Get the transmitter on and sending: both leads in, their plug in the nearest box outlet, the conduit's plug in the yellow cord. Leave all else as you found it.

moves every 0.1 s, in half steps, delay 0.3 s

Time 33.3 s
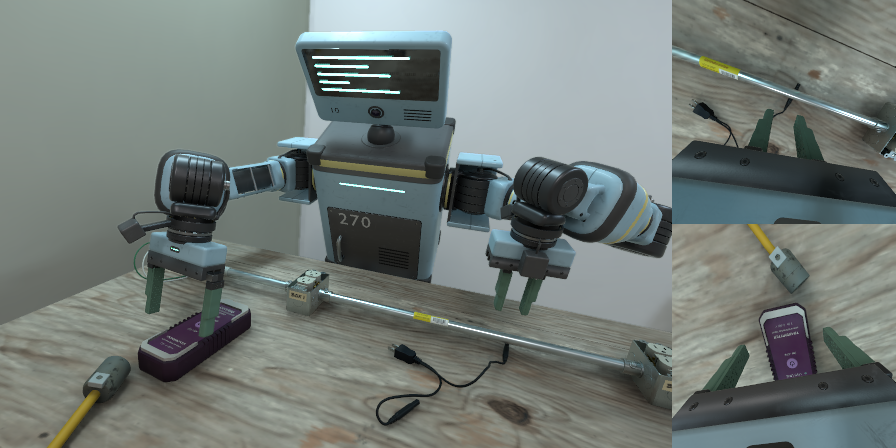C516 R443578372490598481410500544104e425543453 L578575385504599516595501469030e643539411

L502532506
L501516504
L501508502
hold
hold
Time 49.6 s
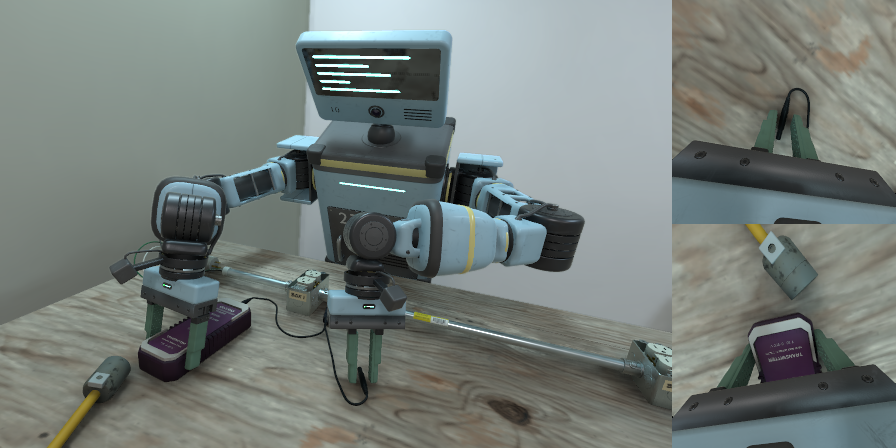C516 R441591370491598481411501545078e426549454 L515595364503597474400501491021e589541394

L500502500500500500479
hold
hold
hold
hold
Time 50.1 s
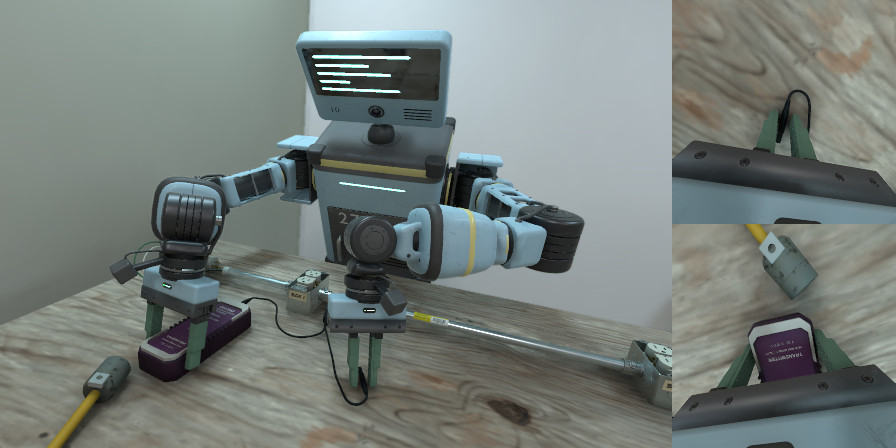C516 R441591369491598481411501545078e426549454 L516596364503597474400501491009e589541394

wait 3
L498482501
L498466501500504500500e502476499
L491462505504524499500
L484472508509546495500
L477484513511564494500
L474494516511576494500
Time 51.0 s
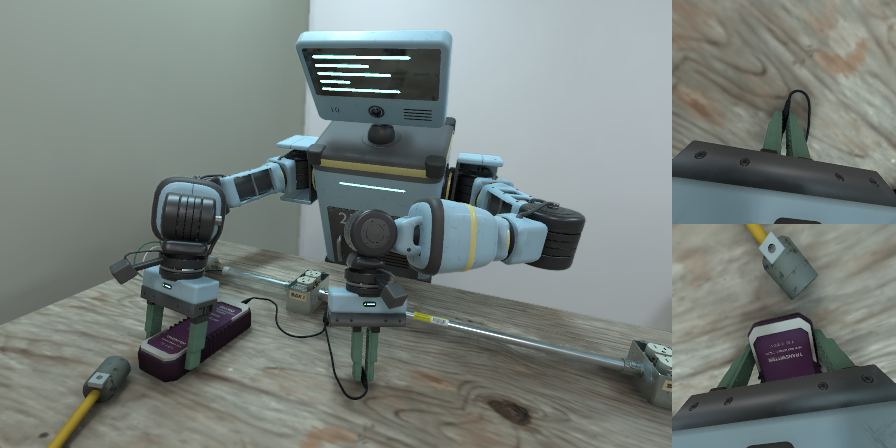C516 R441591369491598481411501545078e426549454 L515591364502597474400501494008e589538394

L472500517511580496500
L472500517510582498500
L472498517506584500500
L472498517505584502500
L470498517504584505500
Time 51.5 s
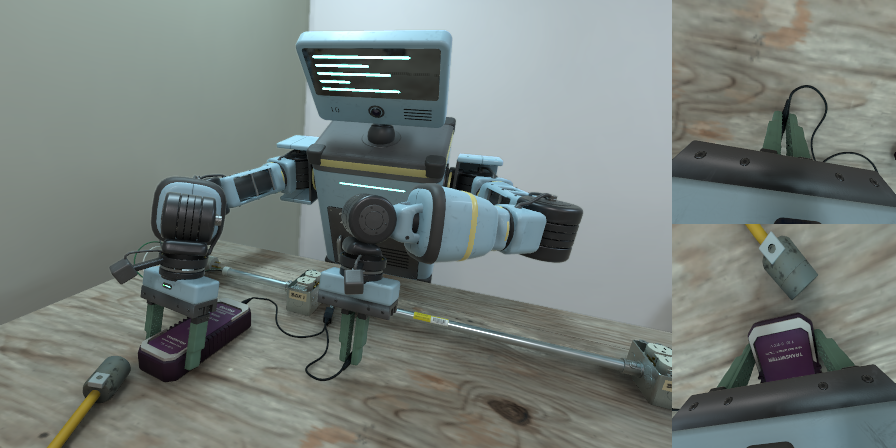C516 R441591369491598481411501545078e426549454 L509588368494599486417503556008e587537394

L472500517502582506500
L474500516501582508500
L474500516500582511500
L472498517499584513500
L472498517497584514500
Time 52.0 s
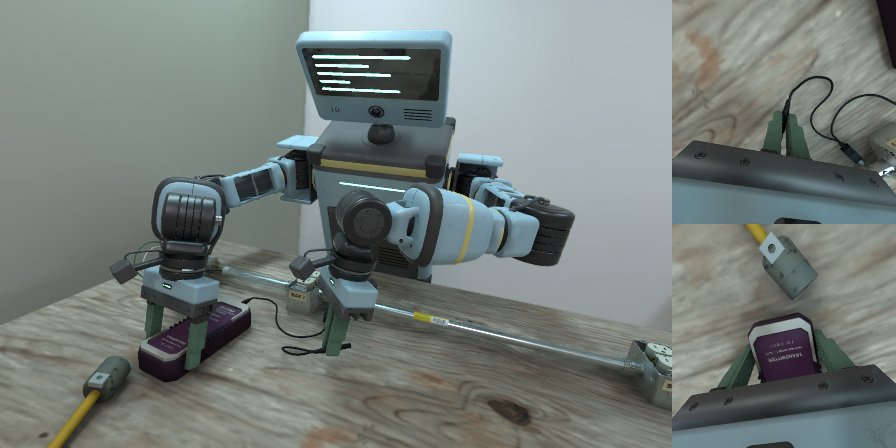C516 R441591369491598481411501545078e426549454 L501588373485599498480498598008e584540394

L473498519496580517500
L472498521494580519500
L470498524492578520500
L471500530491576521500
L469500537489572523500
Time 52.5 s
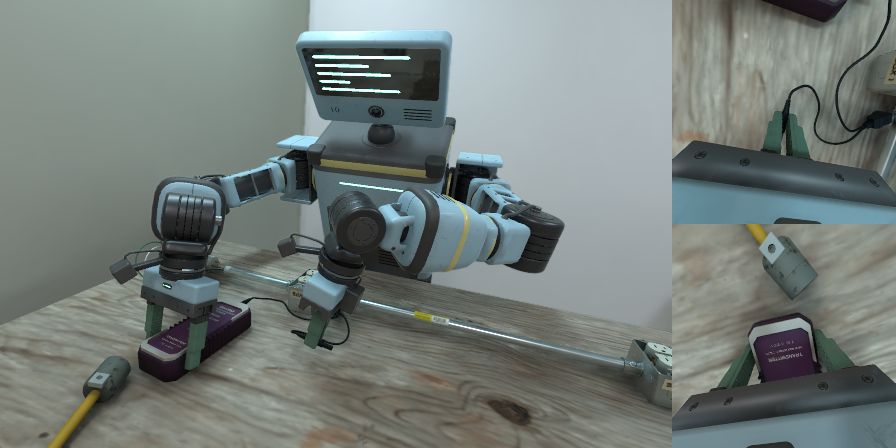C516 R441591369491598481411501545078e426549454 L494587377475596512553503585008e580543395

L469500543490570525500
L467502549490566525500
L465502554488562526500
L465504560488562526500
L465504562488558526500
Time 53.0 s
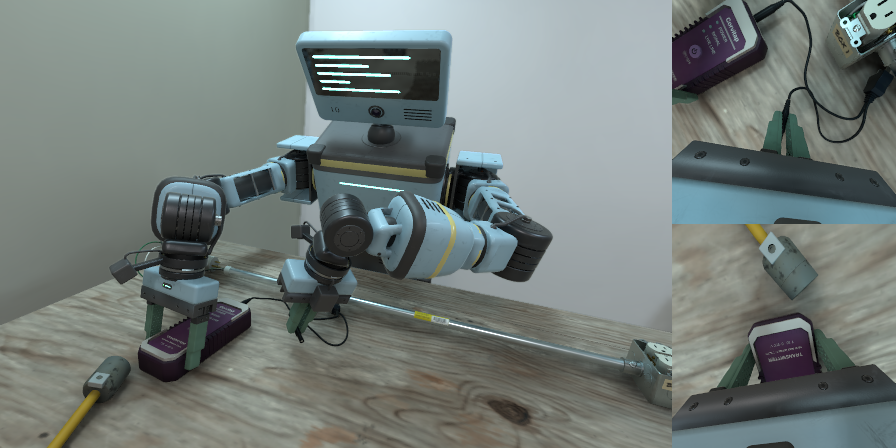C516 R441591369491598481411501545078e426549454 L486587387467591524592524531008e576548396

L465506560488552524500e483514506
L463508554489544521500
L464510547494532517500
L464512541496522512500
L463516537496514508500
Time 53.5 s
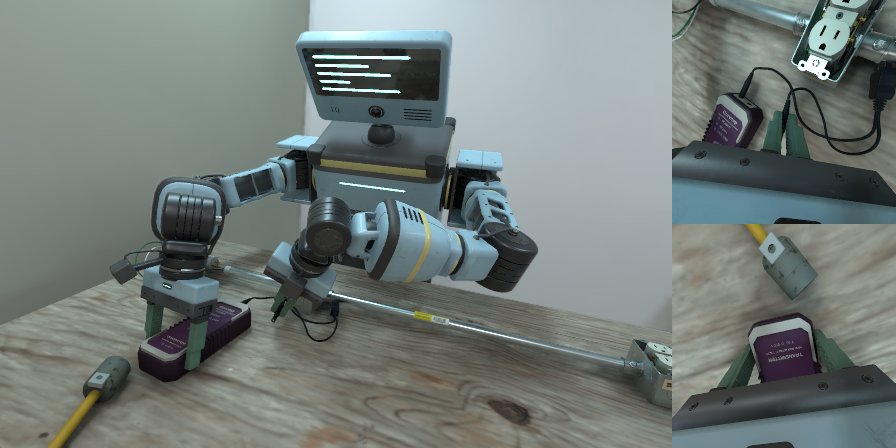C516 R441591369491598481411501545078e426549454 L476588403462587533586546478008e571553398

L463516533496510506500
L475510518
L486506503501502502500
L493502498
L496502500
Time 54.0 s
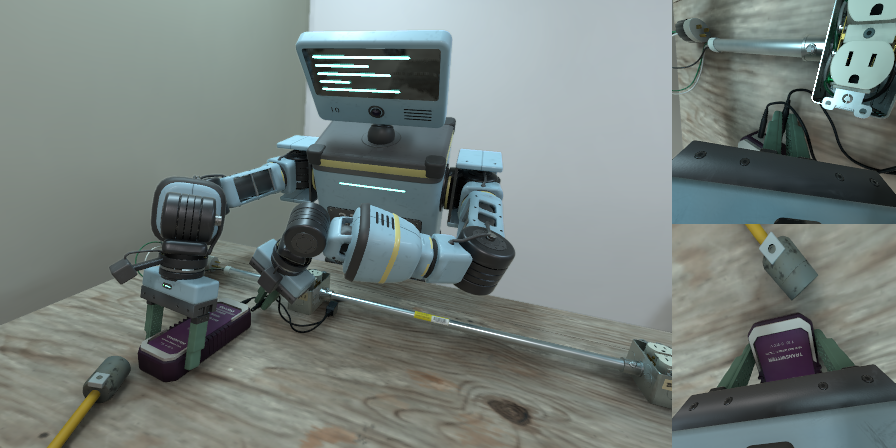C516 R441591369491598481411501545078e426549453 L466592413460584536577552462008e564556400

L497500499498500501500
hold
L499500498
hold
hold
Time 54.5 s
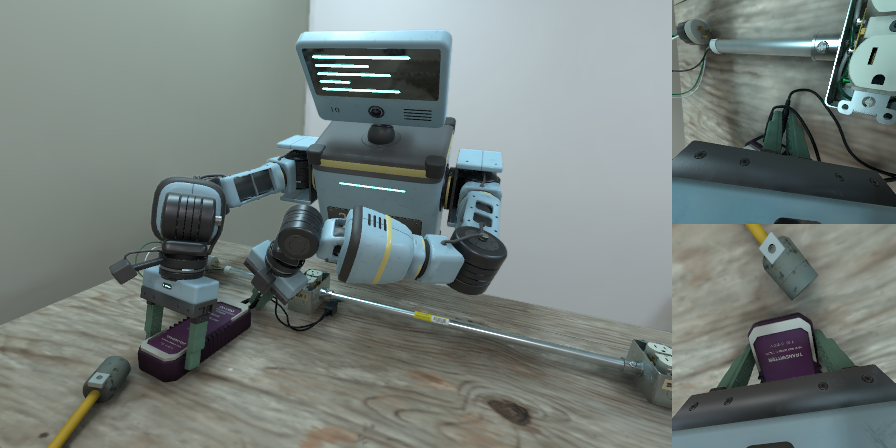C516 R441591369491598481411501545078e426549453 L465592413460584536576553462008e563556401

L499500498
L500500494
L498500490500502500500
L496500489
L496500489
L497500491
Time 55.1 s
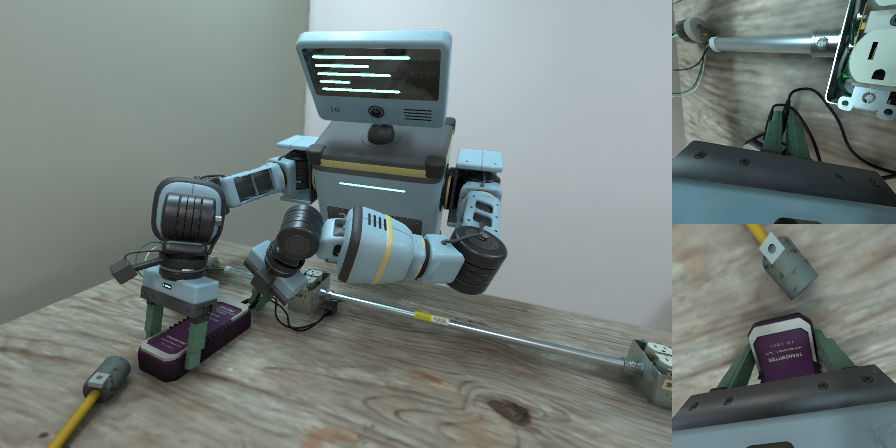C516 R441591369491598481411501545078e426549453 L465592412460584536576553461008e563556401

L496500489
L493500488
L493500486
L495498487
hold
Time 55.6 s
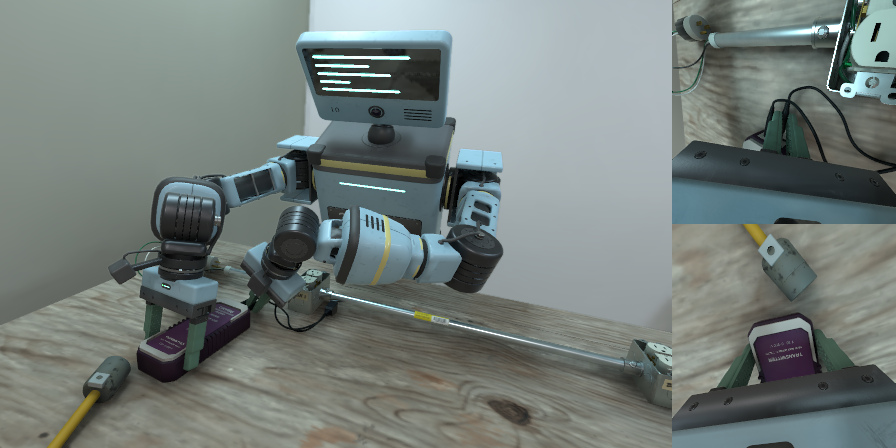C516 R440592369491598480411501545078e426549453 L464593410461584538576553461008e561555402

hold
L500498494
L503498497
L504496500
hold
hold
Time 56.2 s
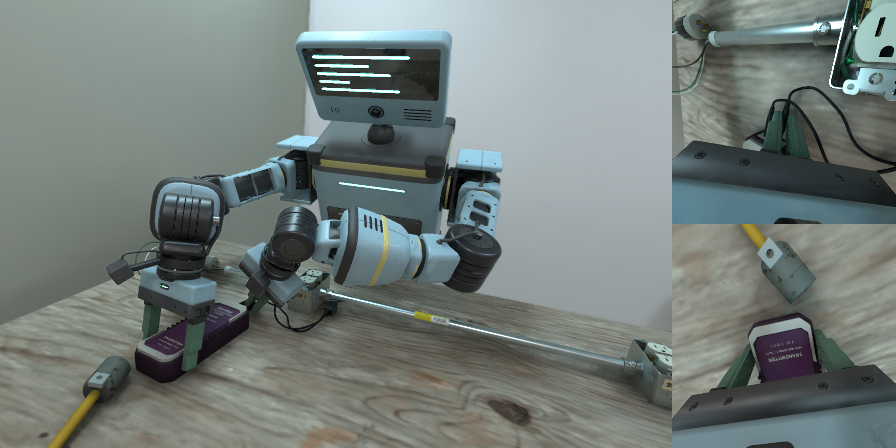C516 R440592369491598480411501546078e426549453 L464593410460584537576553461008e561555401

L499498498
L497498493
L494498489
hold
hold
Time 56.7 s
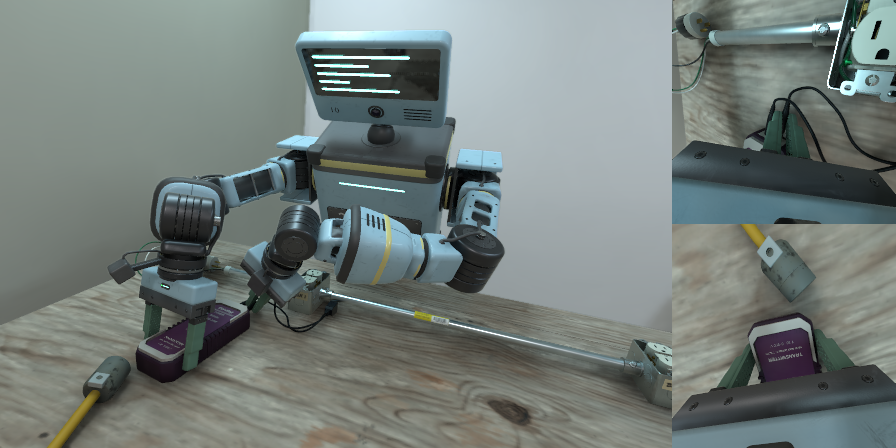C516 R440592369491598480411501546078e426549454 L464592410460584536576553461008e562555401

L500500496
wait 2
L497498493
L494498485498498501500
L490500478496496501500
L488500474
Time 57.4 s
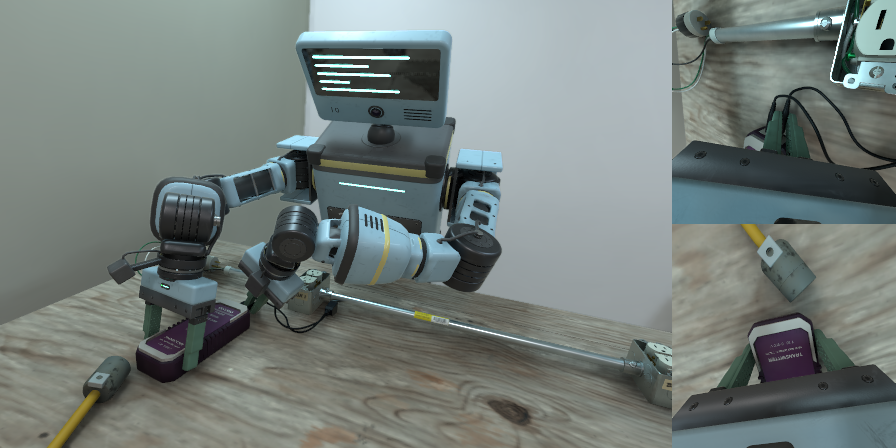C516 R440592369491598480411501546078e426549453 L463592409460584537576553461008e561555402

L486498469494496502500
L486498467
L487498464493494505500
L487500464
L489498466
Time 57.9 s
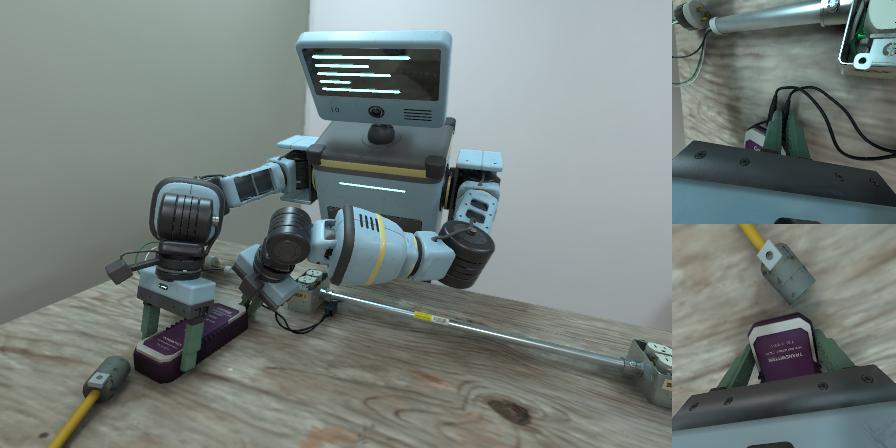C516 R439591368491597480411501546078e426549453 L461592406461584537576552461008e557554403

L491498469
L495498476
L498498484493494505500
L505498496494494502500
L512496508498496501500
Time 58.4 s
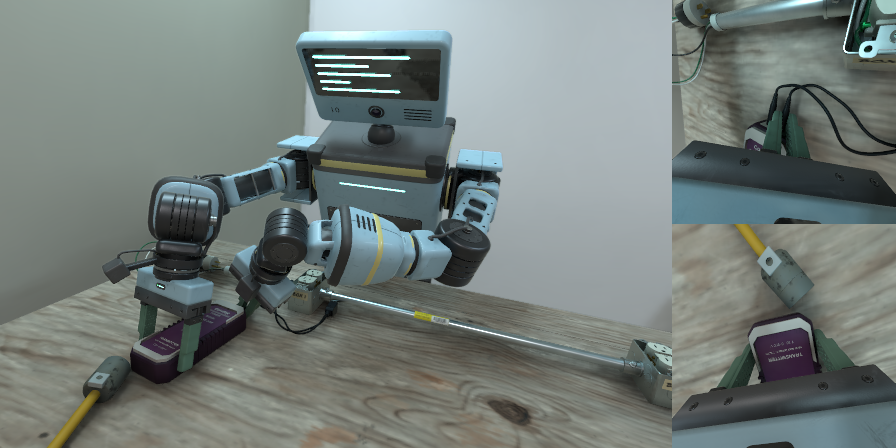C516 R439591368490597479411501546078e426549453 L461592405461584537576552461008e557554403

L512496510
L508498510500500500500
L505500509
L503500509
hold
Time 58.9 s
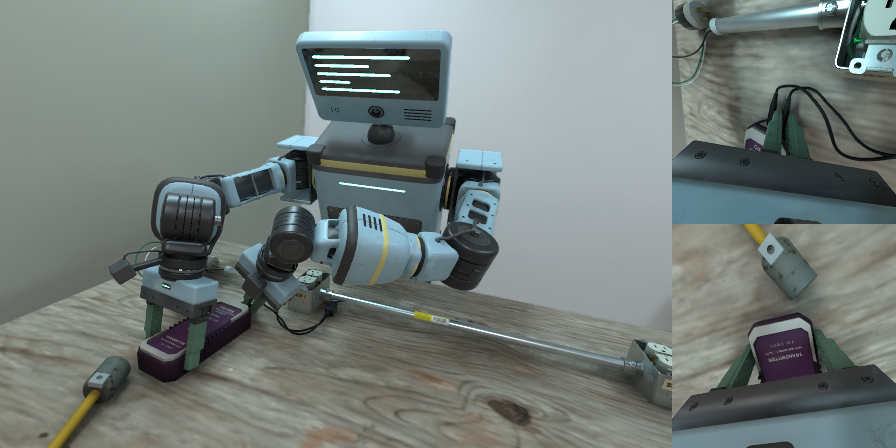C516 R441591369491598481411501546078e426549453 L462592407460584536576552462008e560554402

hold
L503500509
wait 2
L502500506502502499510
L501500504
L499500498
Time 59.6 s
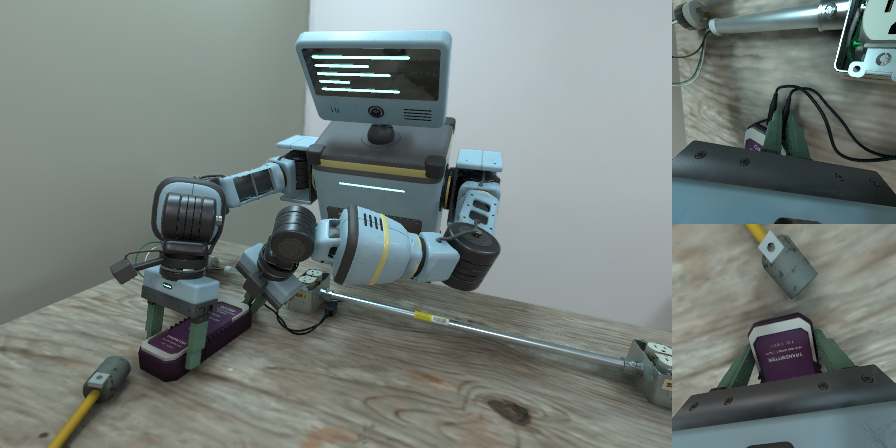C516 R441591370491598481411501546078e426549454 L463592407459584535576552462008e560554402

L498500494
hold
L499498498
L505488496
L514474491
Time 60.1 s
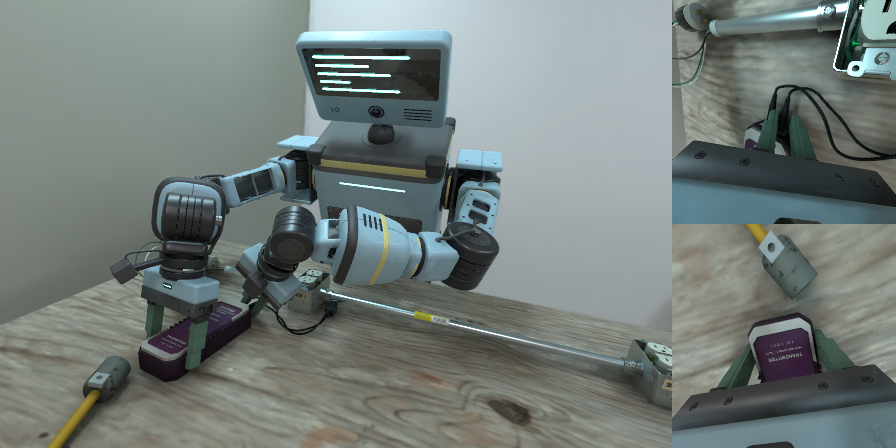C516 R441591370491598481411501545078e426549454 L463592407460584536576552461018e560554402

L522460485
L532450484
L548448484
L563454485503496497519
L557470492513478484500
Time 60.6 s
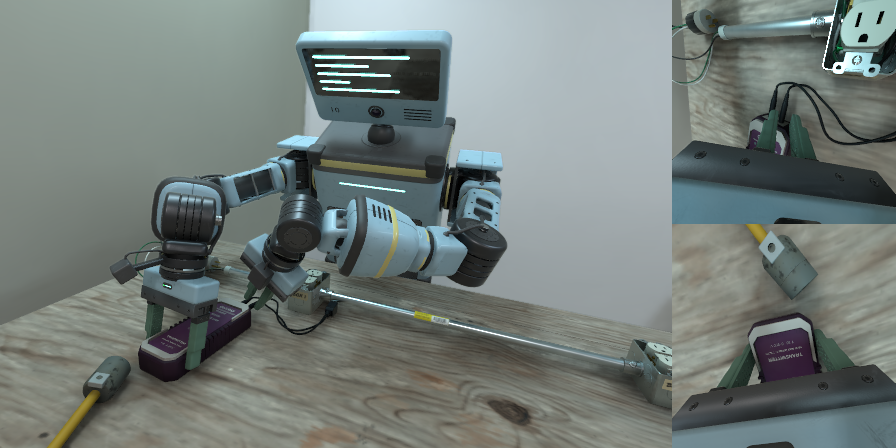C516 R441591370491598481411501545078e426549453 L467584404460584536576553461018e564551400

L540484498524460472500
L527494503529448464500
L520500503530442459500
L518500502531440457500
L517500504528440455500
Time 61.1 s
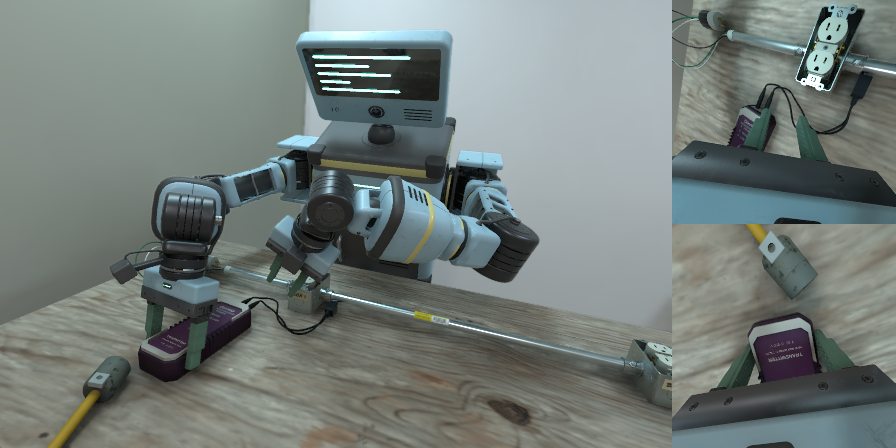C516 R441591370491598481411501545078e426549454 L480576403465585539591541490037e572547396

L517500504526438454500
L517500504523438453500
L518498504521438454500e496474500
L518498504520438452500
L518498504519438453500
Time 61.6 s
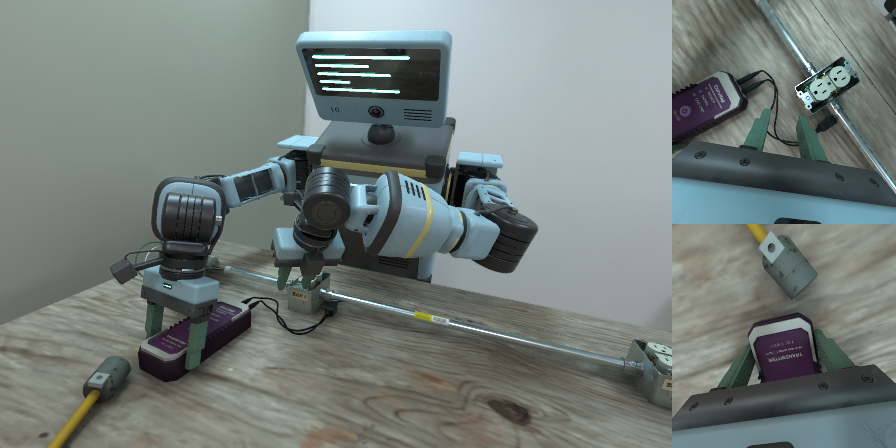C516 R441591370491598481411501545078e426549454 L485576404478587544587498549037e571542396

L517500504516440451500
L518498502513440450500
L517498504511440449500
L517498504509438450500
L517500504506438449500
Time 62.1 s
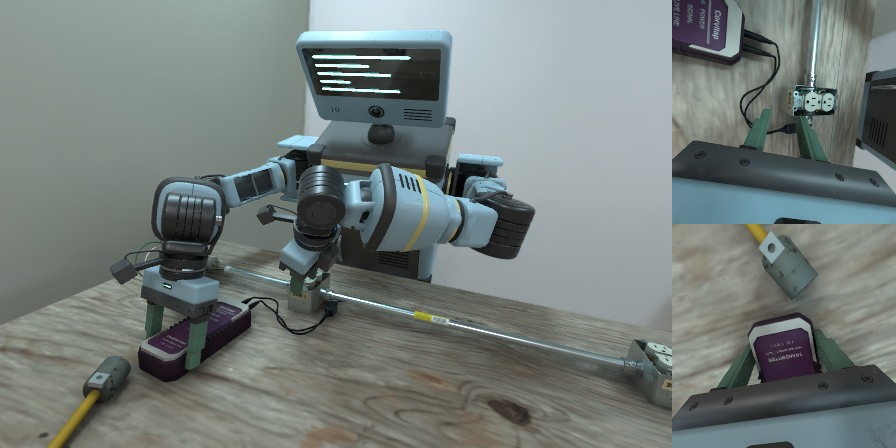C516 R441591370491598481411501545078e426549454 L490576405491587549536457583037e569537397

L518498504504440447500
L518498504504440447500
L518498502502440448500
L518498502499440447500
L518498504497440446500
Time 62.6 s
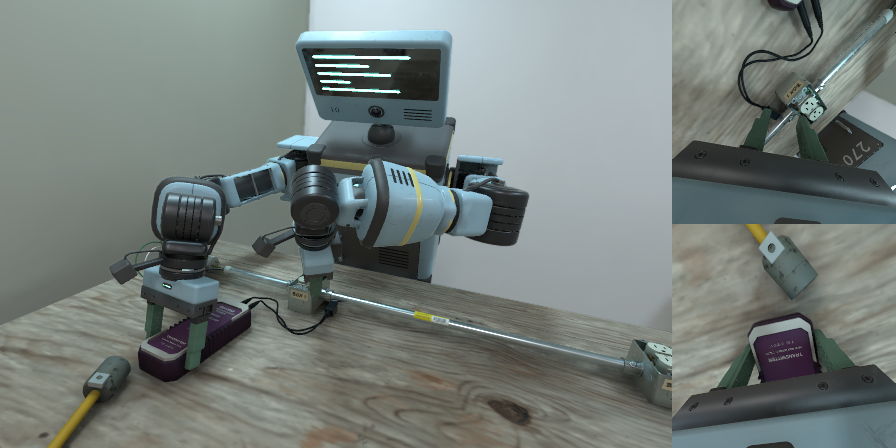C516 R441591370491598481411501545078e426549453 L494575406504585552464452580037e567532398

L517498504495444446500
L517504504494448449500
L515512507492454456500e495484504
L513530512494470472500
L510544515497484486500
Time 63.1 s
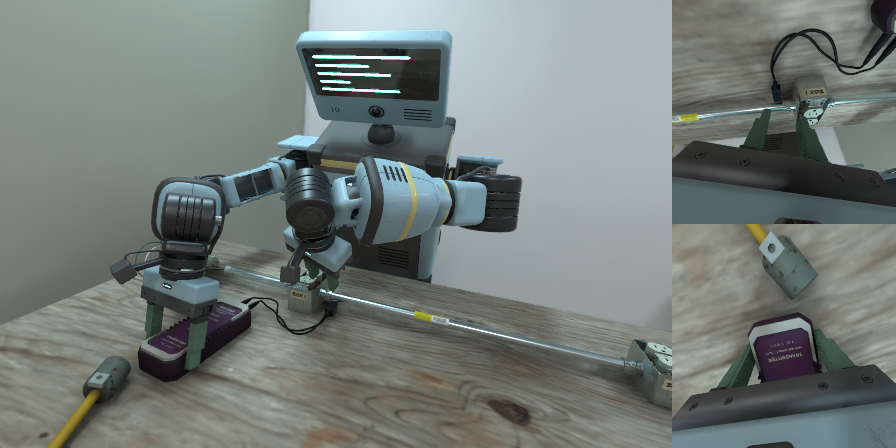C516 R441591370491598481411501545078e426549453 L499575407516582555413486547037e564528399

L507544512500494494500
L503532507
L502518506
L501508502
hold
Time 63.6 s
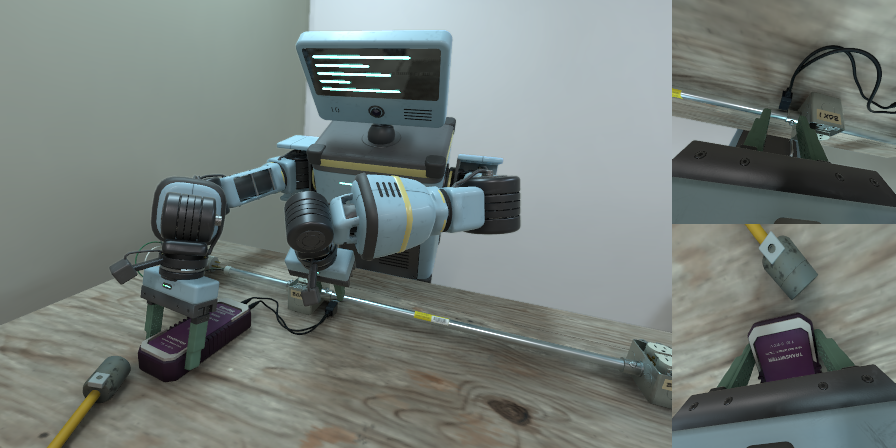C516 R441591369491598481411501545078e426549454 L502584410520581555406500533037e565530398

L500502500
hold
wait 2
L501508502500500500491
L501516504
L502526506
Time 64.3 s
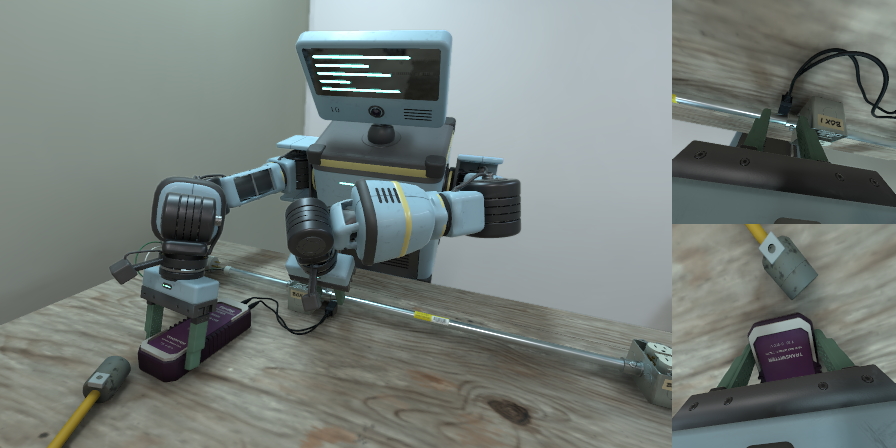C516 R441591369491598481411501545078e426549454 L502585411520581555406500533037e566531398

L500530506
L500528506
L501520504
L501514502
L501508502
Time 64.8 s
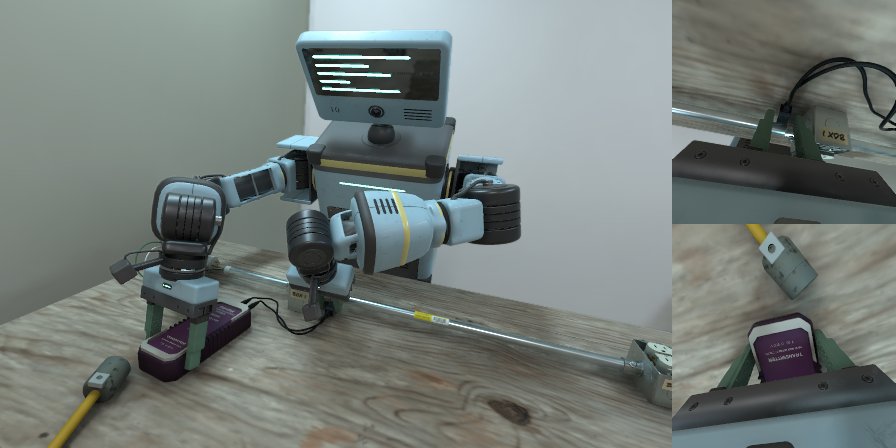C516 R441591369491598481411501545078e426549454 L502591412520581555406500533028e566534398

L500504500
L500502500
hold
L500500500502500499472
hold
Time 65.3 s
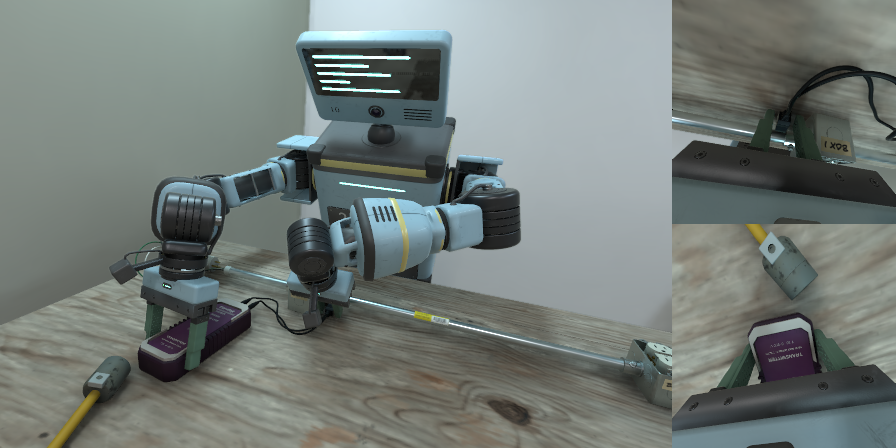C516 R441591369491598481411501545078e426549454 L502594413520581555406500533028e566535398

hold
hold
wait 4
L497500491
L493498481
L488492474
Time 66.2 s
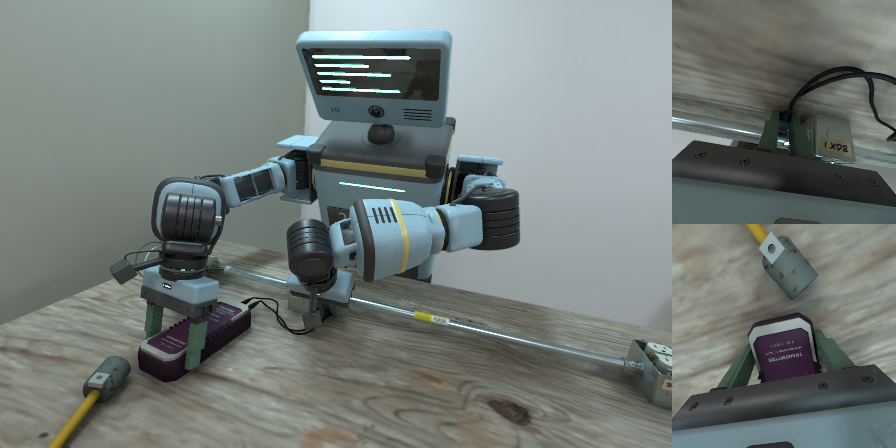C516 R441591369491598481411501545078e426549454 L503594413520580556406500533015e566535398

L487482471
L490458480499500503500
L496438495500502506500
L497438503501510519500
L495452508504518533500
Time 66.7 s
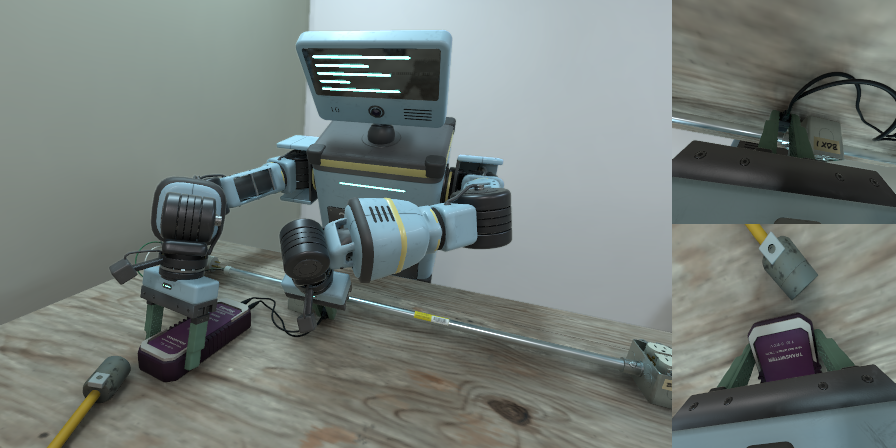C516 R441591369491598481411501545078e426549454 L500591407520580556406500533015e562534399

L493468511503526548500
L490480514501532559500
L488486515496534563500e563508485
L488484515492534565500e563516487
L488482515488534564500e562522490
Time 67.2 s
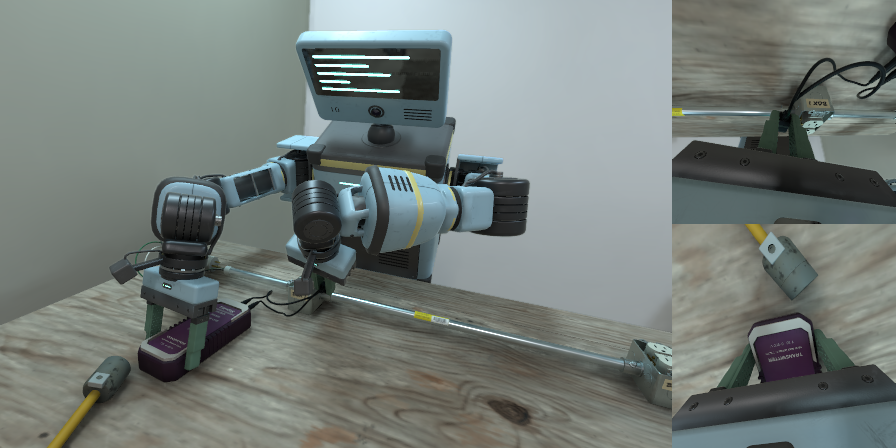C516 R441591369491598481411501545078e426549454 L499578409504583555416473547015e573531396

L490484514485534563500e559526493
L488482515480534561500
L488484515477532560500
L490482514473532559500
L492482512468530559500
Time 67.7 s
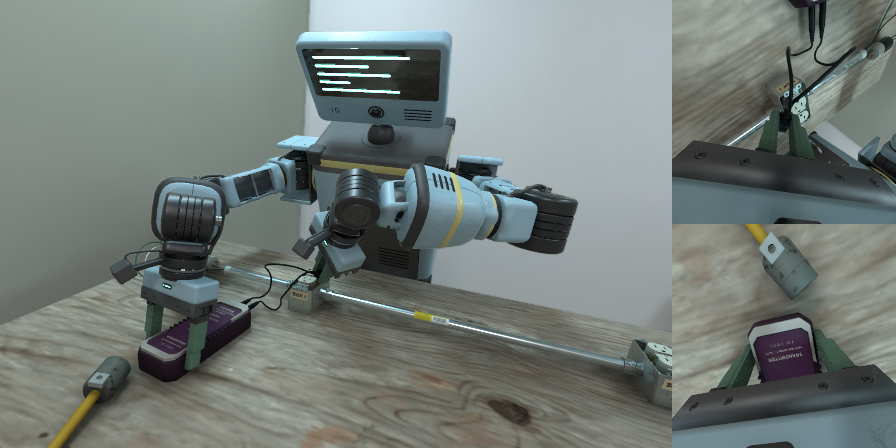C516 R441591369491598481411501545078e426549454 L496573413471582550463442573015e589536394

L490482512464528558500
L490482512461528555500
L492480512458526554500
L490482514457522550500
L486494520467514538500
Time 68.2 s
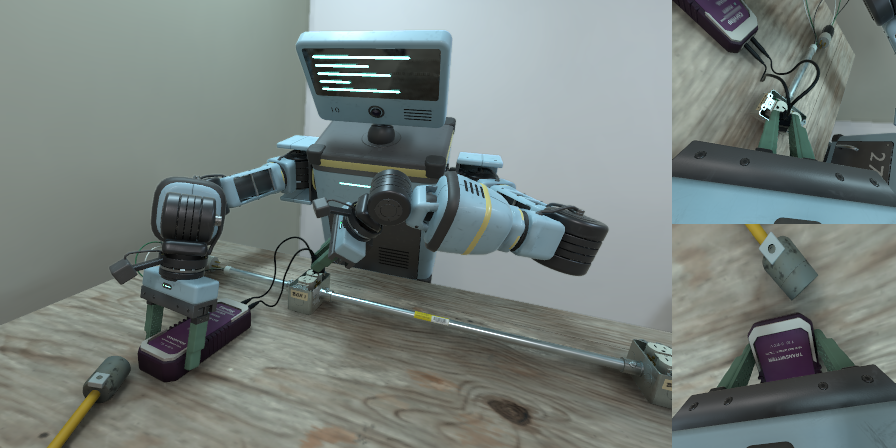C516 R441591369491598481411501545078e426549454 L493569417441571539516462591015e602544394

L484506525479508523500
L487514518491504510500e498504501
L494512507e500502500
L498508501500500500500e500502500
L500506500
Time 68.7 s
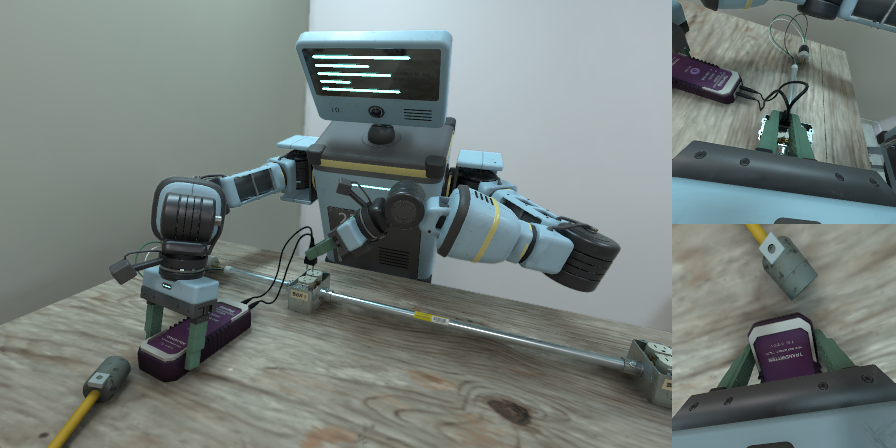C516 R441591369491598481411501545078e426549453 L489567422424558530537500593015e606549396

hold
hold
hold
L498506501497500493500
L496510501493498486500
L496512501493498486500
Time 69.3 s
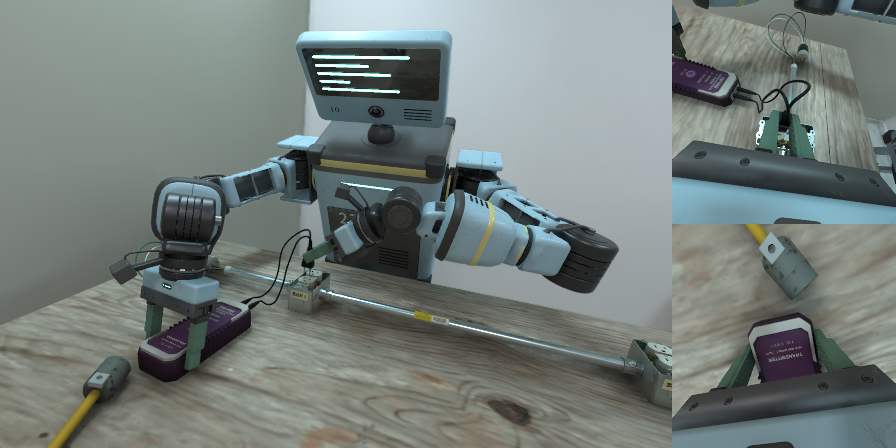C516 R441591369491598481411501545078e426549454 L489569422424558530537500593015e606550396

L497514499496498489500
L499514498498500494500
L500512500
L500510500
L500508500
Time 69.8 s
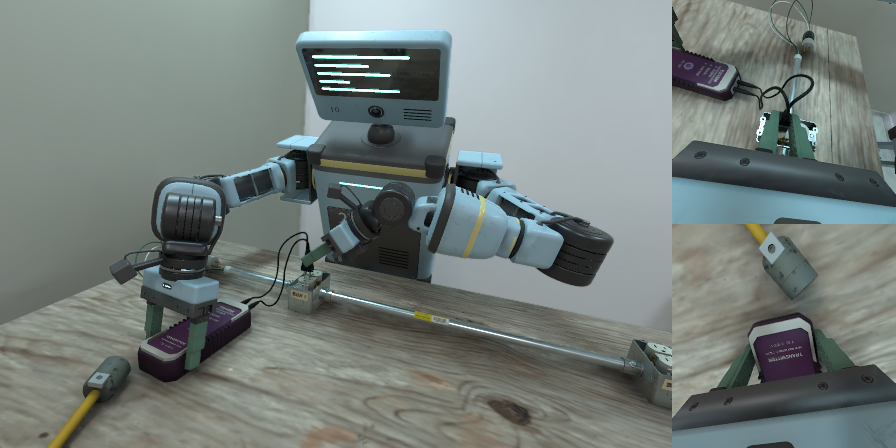C516 R441591369491598481411501545078e426549454 L488572422430567526536501593015e602546395

hold
hold
L500508500
L498512501499500498500
L498520501
L496524501500500496500
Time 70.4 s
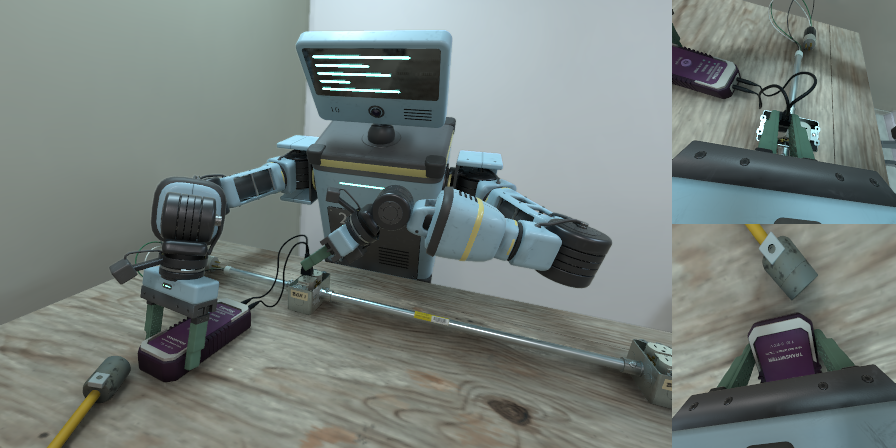C516 R441592369491598481411501545078e426549454 L488573422430566526536501593015e602547395

L496528501500500496500
L494534502
L494536502498500494500
L494534502
hold
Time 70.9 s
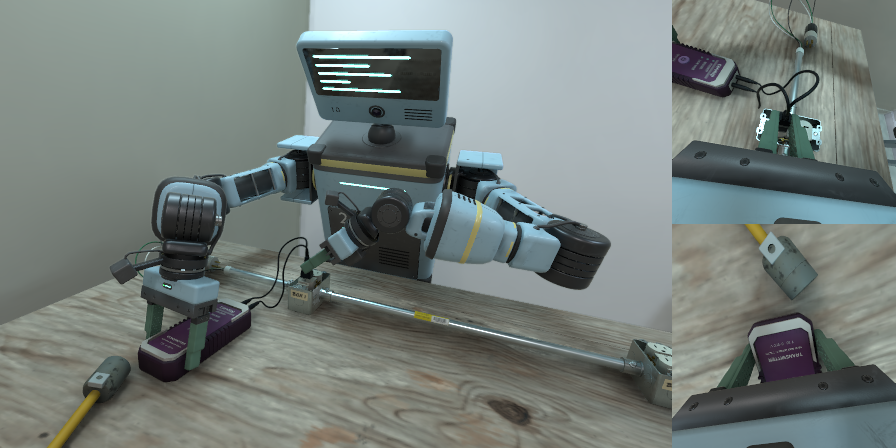C516 R441592369491598480411501545078e426549454 L488575422430567526536501593015e602549395

hold
L494530502
L494524502500500494500
L496514501500500496500
L498504501
L498500501499500498500
L500496500
L500494500500500500500
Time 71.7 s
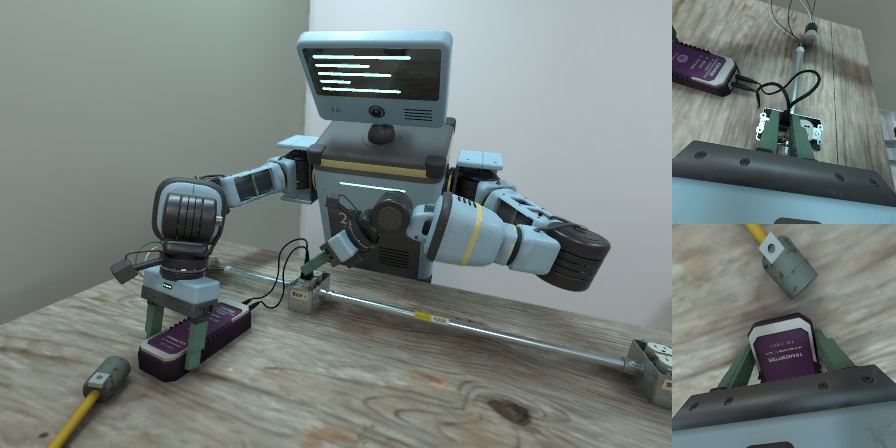C516 R441592369491598480411501545078e426550454 L488575422430567526536501593015e602549395

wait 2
L500498500
L498502501
L498510501499500498500
L496518501499500496500
L496526501
L494534502498500494500
L494538502
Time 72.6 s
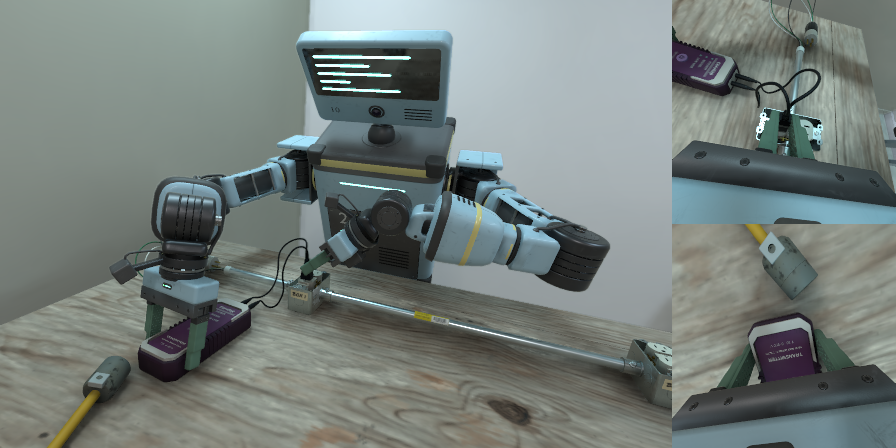C516 R441591369491598481411501545078e426549454 L488575422431567526536501593015e602549395

L493542503497500493500
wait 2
L494538502
L494532502e493502498
L496520501500500494500e493496498
L498510501499500496500e497494499
L498504501499500498500
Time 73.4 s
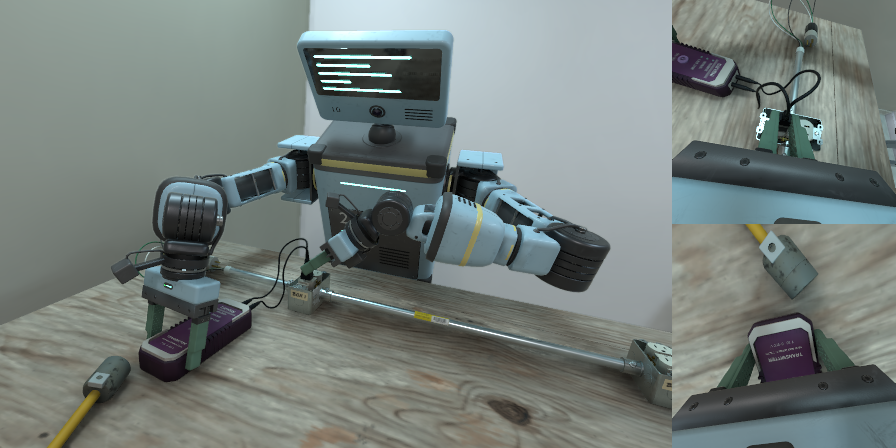C516 R441592370491598480411501545078e426550454 L488575422430567526536501593015e602549395

L498502501
L498498501
L500498500500500500500
hold
L500496500
hold
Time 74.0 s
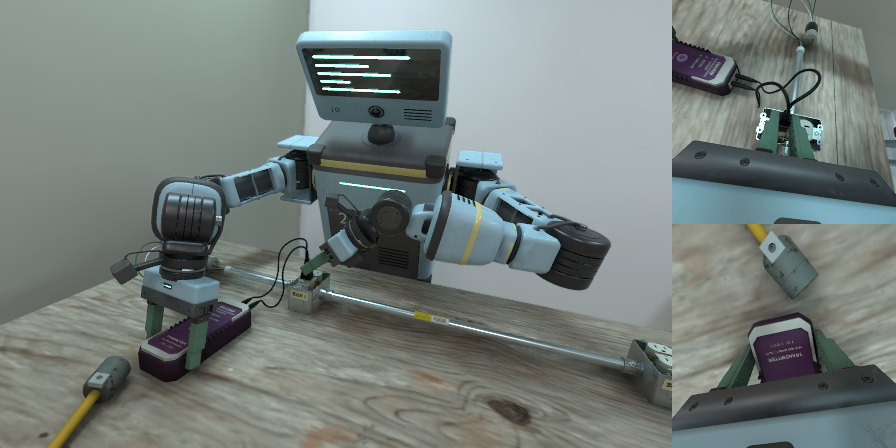C516 R441591369491598481411501545078e426549454 L488575422431567526536501593015e602548395

hold
R498500501502500499516 L500500500500500500515
R498498501 L500502500
R499484503
R503468507 L502504499
R504446511498500501500 L509502497497500493500
R504434516496496500476 L519498493494500485500
R496434518491490499500 L527494492491500476500
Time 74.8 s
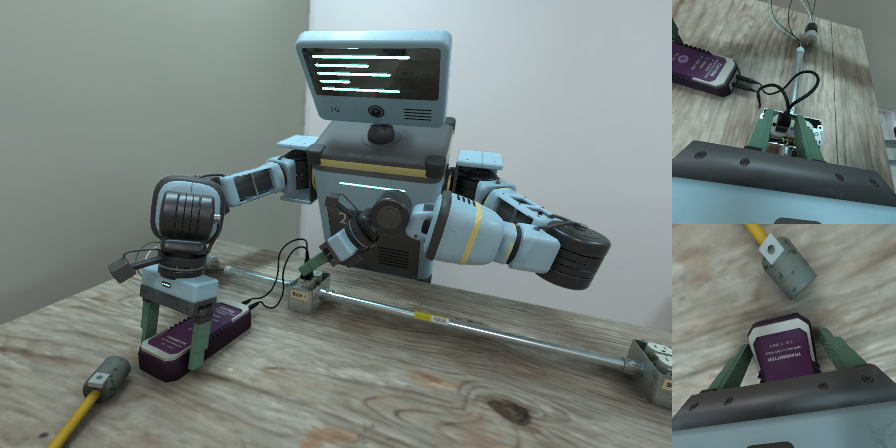C516 R441589370492598482411501545094e425548453 L488575422430567526536501593030e602548395

R488440519487482499500 L536492487488500468500
R480448520481476501500 L539490485487500464500
R475452520477474500500 L539484485487500466500
R476456522475472503500 L529460491490500474500
R476454522475472503500 L517434494494498483500
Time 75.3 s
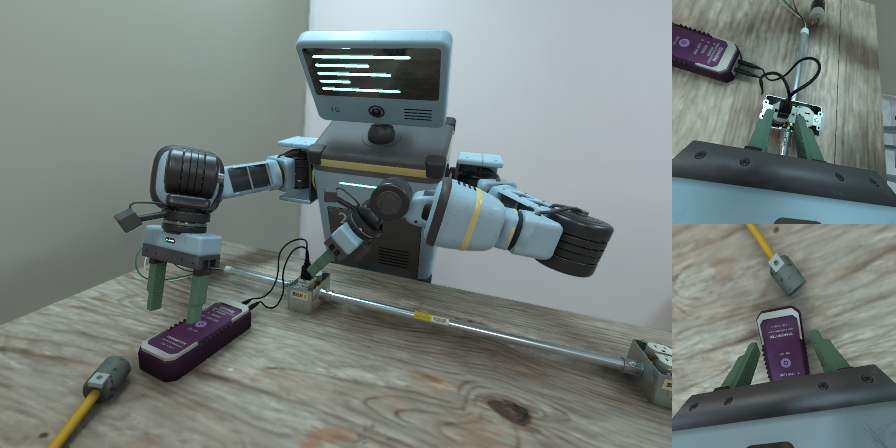C516 R440573374494596472407505536070e417543460 L495574419445581521536501593030e600538394

R474454522476472505500 L511422489498494488500e491438505
R476454522474472505500 L513428482502484489536e492444507
R481458522475472507500 L524460461509464484500e507464506
R488462524479468508496 L536490437514446480500e519480506
R505472526485462512500 L544506424513434478500e526484505
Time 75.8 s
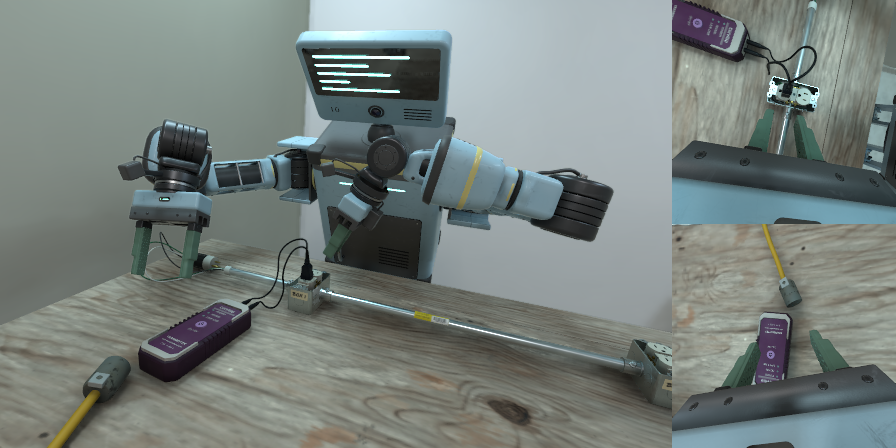C516 R433560381501587450401506509070e404543475 L501559416461591514533500594030e597523395

R523490528492454514500 L546512423511432479500e524484506
R542502531499446515500 L546514423509430479500
R556512535504442518500 L544514424508430480500
R564516534504438518500 L546512423506428483500
R565518536504436516500 L546512423504428483500
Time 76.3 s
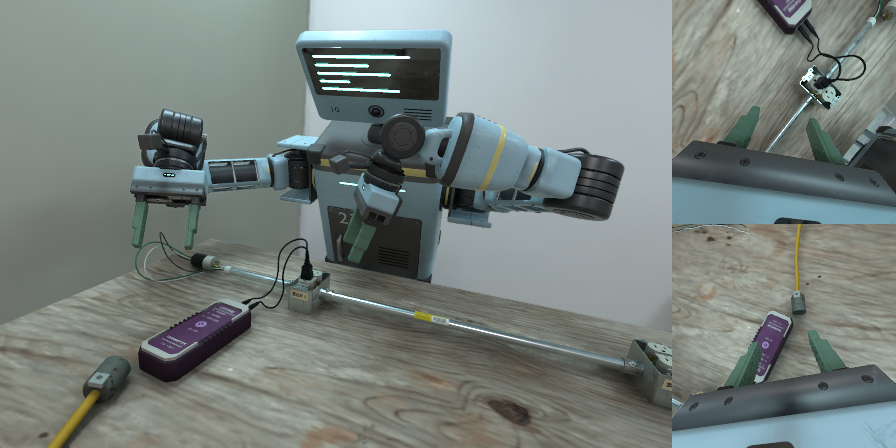C516 R434553388513579440404495473066e399543484 L512558399473596507478487597066e603519396

R565518536501434515500 L546512423503428484500
R563516536500434513500 L544510424499428485500
R565516536497434510500 L544510424497428486500
R565516536494434507500 L545512426496428489500
R563516536491434505500 L545512426492428490500e499490503
